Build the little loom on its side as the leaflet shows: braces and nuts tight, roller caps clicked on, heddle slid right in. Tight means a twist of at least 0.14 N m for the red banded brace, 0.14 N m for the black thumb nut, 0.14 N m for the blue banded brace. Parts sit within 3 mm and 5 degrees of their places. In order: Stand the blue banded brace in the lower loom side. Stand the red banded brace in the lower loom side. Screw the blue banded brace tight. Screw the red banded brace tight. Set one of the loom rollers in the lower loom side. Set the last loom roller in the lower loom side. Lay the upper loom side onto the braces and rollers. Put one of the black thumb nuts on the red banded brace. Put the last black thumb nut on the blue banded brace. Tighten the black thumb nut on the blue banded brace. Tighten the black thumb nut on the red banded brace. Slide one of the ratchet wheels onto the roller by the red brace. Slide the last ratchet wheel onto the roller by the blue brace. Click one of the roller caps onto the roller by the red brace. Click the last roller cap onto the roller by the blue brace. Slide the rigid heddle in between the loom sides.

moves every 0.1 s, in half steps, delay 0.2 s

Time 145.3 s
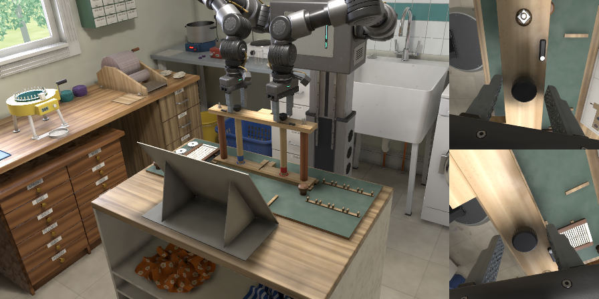C527 R504643609500600500432500427056e482540658 L542643581500600500432499427056e598552566

R499500502502378501500e498504499 L502500501500382500500e500500500
R500500500502386501500 L500500500502388501500e502496501
R500500500500424500500 L500498500500424500500
R500498500500466500500
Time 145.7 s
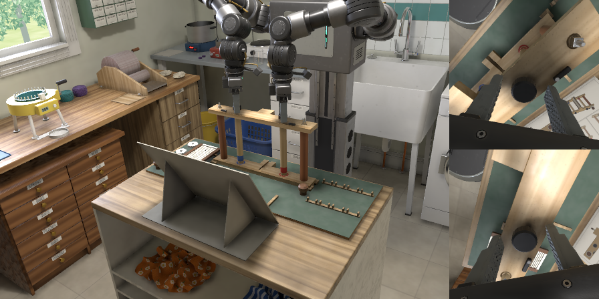C527 R504643609500600500508500400056e482540658 L542643581500600500505500400056e598553566

L502500501500494500500
R500500500500500500460 L499500502500500500460
R502500501500502500460 L500500500500500500460
R502500501500502500460 L500500500500500500460
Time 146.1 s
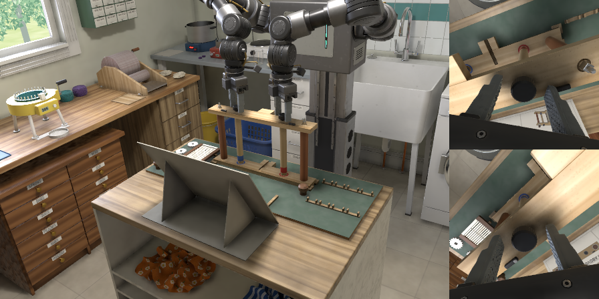C527 R504643609499600500541500409056e483539658 L542643581500600500538500407056e598552566

R500500500500500500460
R500500500500500500471 L500500500500500500460
hold
R500500500500508500500 L500500500500508500500
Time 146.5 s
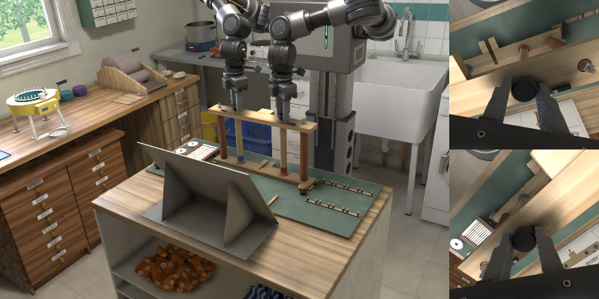C527 R504643609500600500540500409029e483539658 L542643581500600500538500407029e598552566

R500500500500546500500 L500500500500546500500
R500500500500588500500 L500500500500588500500
R500500500500614500500 L500500500500614500500e497478510
R500500500500622500500 L500500500500622500500
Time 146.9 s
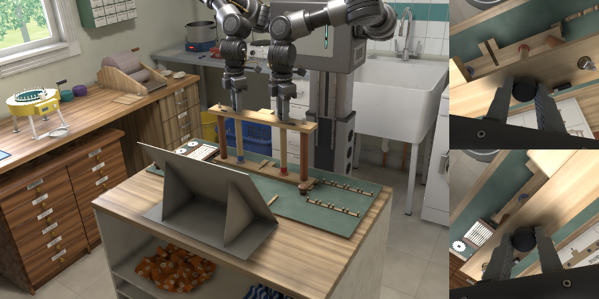C527 R504643609499600500531500405028e483540658 L542643581500600500528500404029e598552566

R500500500500622500500 L500500500500622500500
R500500500500622500500 L500500500500622500500e499478512
R500500500500622500500 L500500500500622500500
R500500500499622502500e487518501 L500500500500624500500
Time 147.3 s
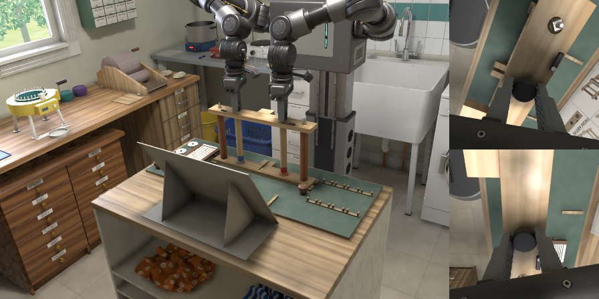C527 R504643609500600500454500411028e479544658 L542643581500600500451500413029e598548568

R500500500499622502500 L500500500500622500500
R500500500499620502500 L500500500500620500500e494476518
R500500500499624502500 L500500500500622500500
R499500502499624502500 L500500500500624500500
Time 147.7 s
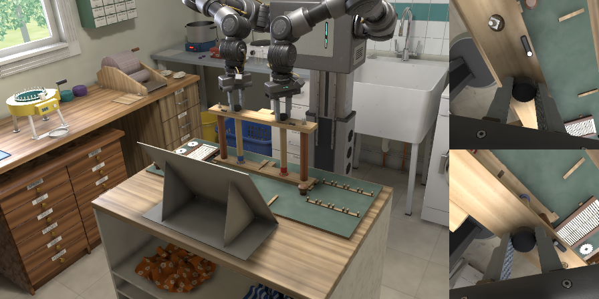C527 R504643609500600500404500473028e476548658 L542643581500600500403500476029e597544570

R500500500499622502500e494514498 L500500500500624500500
R502500501500622500500e501496498 L500500500500622500500e496494505
R502500501500622500500 L500500500499620502500
R502500501500620500500e501502498 L500500500500620500500e501506496
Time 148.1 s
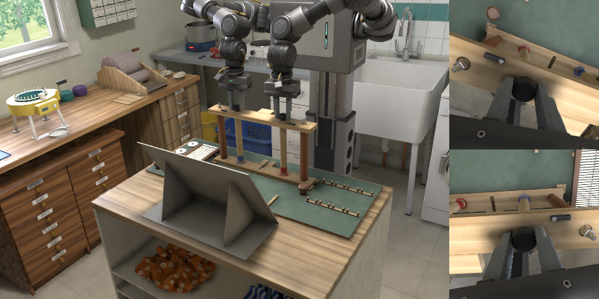C527 R504643609500600500415500553028e474553658 L542643581500600500417500556029e596540574

R502500501500622500500e504496498 L500500500500624500500
R502500501500622500500 L500500500500622500500e500506497
R502500501500622500500e501502498 L500500500499622502500
R500500500500622500500e503498500 L500500500499622502500e502504497
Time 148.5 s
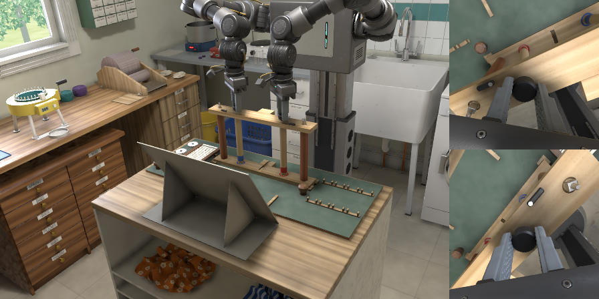C527 R504643609500600500481500598028e474552658 L542643581500600500484500599029e596540574

R500500500500622500500 L500502500500622500500
R502500501500624500500e501500498 L500502500500622500500e500502500
R500500500500622500500e503498500 L500502500500622500500e501504496
R500500500500620500500 L500502500500622500500
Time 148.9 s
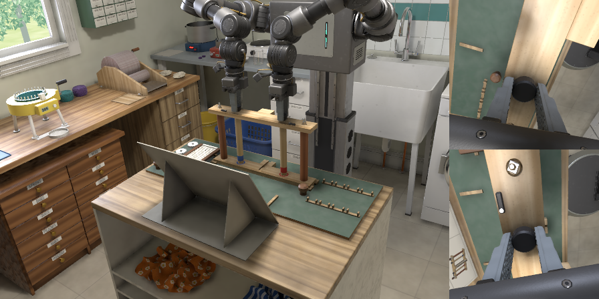C527 R504643609500600500559500580028e474552658 L542643581500600500562500579029e595540574

R500500500500620500500e496508499 L500502500500622500500
R500500500500614500500e503496500 L500502500500614500500
R500500500500576500500 L500502500500574500500
R500500500500534500500 L500502500500534500500
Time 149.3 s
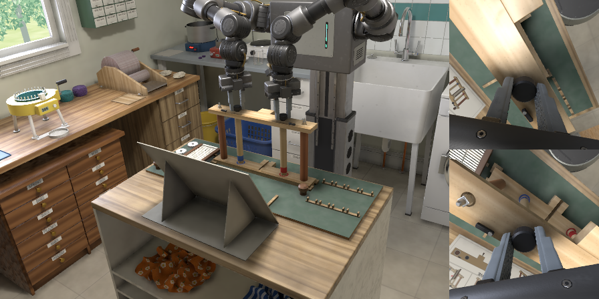C527 R504643609500600500599500511028e473553658 L542643581500600500600500507029e595539575

hold
hold
hold
R500500500500500500527 L500500500500498500527
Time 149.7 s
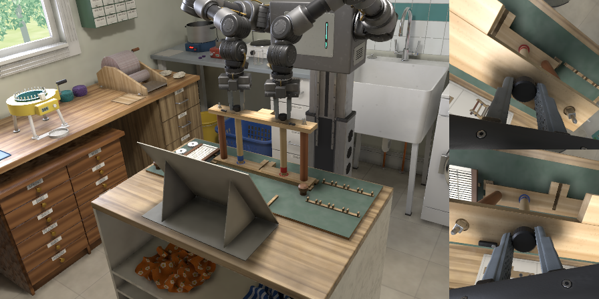C527 R504643609500600500597500477028e474553658 L542643581500600500597500474029e594537576

hold
hold
hold
hold
L502500501
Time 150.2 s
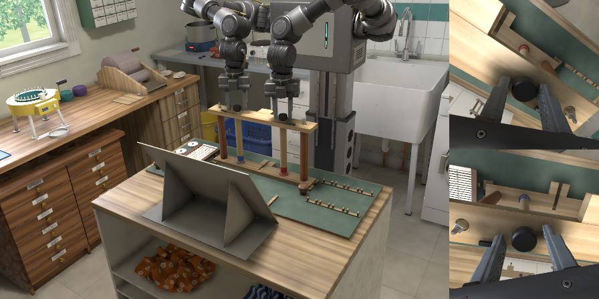C527 R504643609500600500597500477055e474553658 L542643581500600500597500474044e594537576

R500500500500476500500 L502500501500476500500
R500500500500432500500e507486500 L500500500500432500500
R500500500500394500500 L500500500500396500500
R502500501500380500500 L500500500499380502500
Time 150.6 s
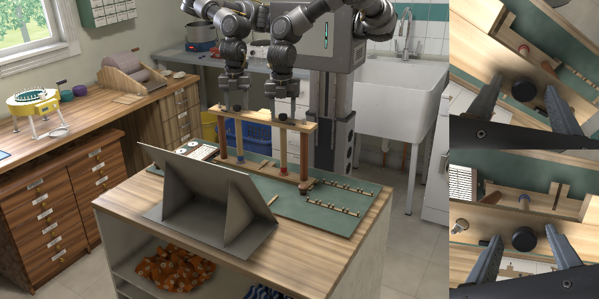C527 R504643609500600500598500481055e474552658 L542643581500600500598500479056e595537576

R502500501500378500500e513478499 L500500500499378502500
R502500501500378500500 L500500500500378500500
R500500500500378500500 L500500500500378500500
R500498500500378500500e517476500 L500500500500378500500e505518486
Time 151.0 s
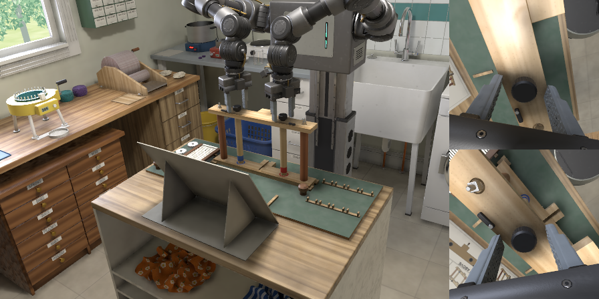C527 R504643609500600500584500554055e476549658 L542643581500600500586500551056e596542572

R500498500500380500500 L500500500500380500500
R500498500500378500500 L500500500500378500500
R502500501500378500500e518478498 L502500501500378500500
R500500500500378500500 L502500501500378500500
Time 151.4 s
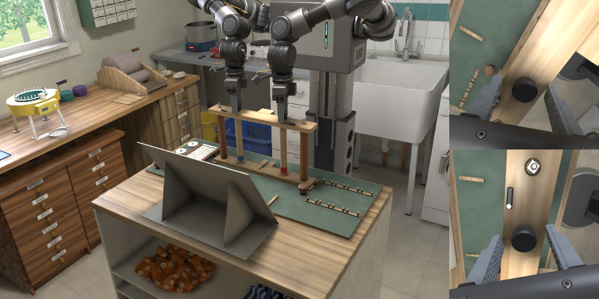C527 R504643609500600500518500598055e479544658 L542643581500600500521500598056e597546570

R500500500500380500500e510488500 L500500500500380500500
R500500500500378500500 L500500500500378500500e501516491
R500500500500376500500e500498500 L499500502500378500500
R500498500500378500500e497502500 L500500500500378500500
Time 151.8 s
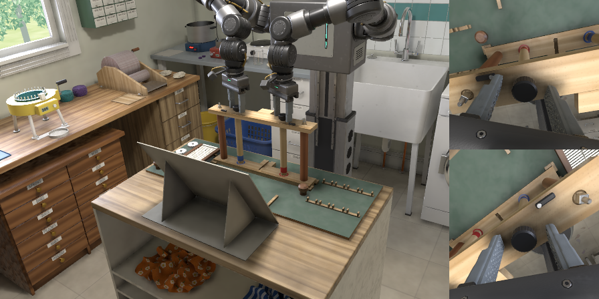C527 R504643609500600500440500580055e482540658 L543643581500600500442500582056e598550567

R499500502500378500500 L499500502500378500500e500502500
R500500500500380500500e497502500 L500500500500380500500
R502500501500378500500 L500498500500380500500e498496503
R502500501500378500500e496506499 L502500501500376500500e499496502
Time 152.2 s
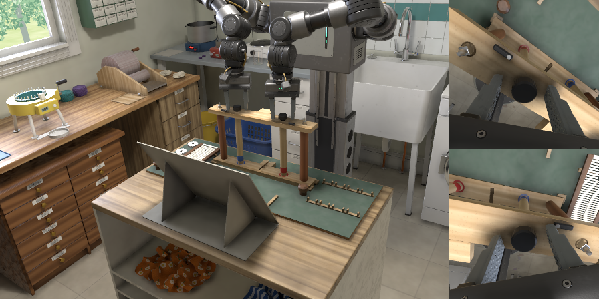C527 R504643609500600500400500509055e482540658 L542643581500600500401500512056e598553566

R500500500500378500500 L500500500500378500500
R500500500500380500500e498502499 L502500501500380500500e498504499
R500500500500378500500e500502500 L500500500501378498500e499498502
R500500500500378500500 L500498500500378500500
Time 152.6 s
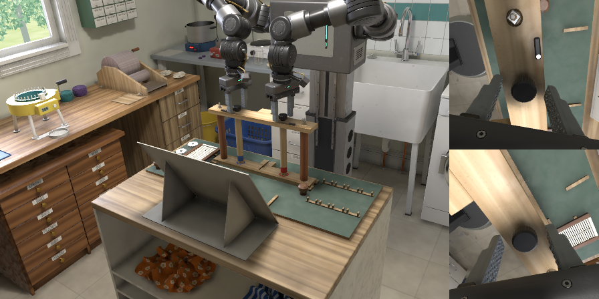C527 R504643609500600500425500433055e482540658 L542643581500600500423499436056e598552566

R500500500500378500500e500502500 L500500500500378500500e500496503
R500498500502378501500 L502500501500378500500e502496501
R500500500502402501500 L500498500500402500500
R500498500500446500500 L500500500500448500500
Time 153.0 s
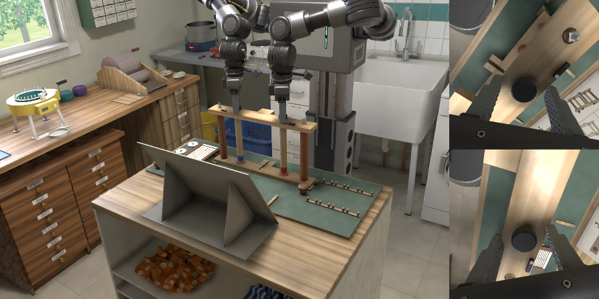C527 R504643609500600500498500400055e482540658 L542643581500600500495500400056e598553566

L500500500500484500500
L500500500
R499500502500502500460 L499500502500500500460
R499500502500502500460 L500500500500500500460
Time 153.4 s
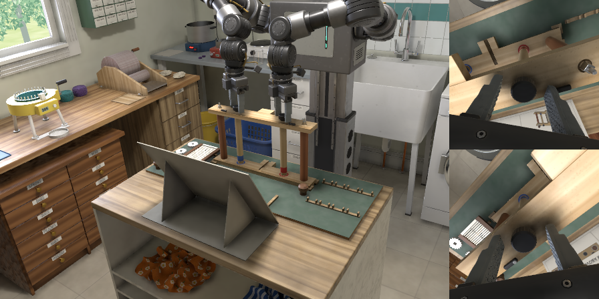C527 R504643609500600500542500409055e483539658 L542643581500600500538500408056e598553566

R502500501500500500460 L500500500500500500460
R500500500500500500463 L500500500500500500460
L500500500500500500471
hold
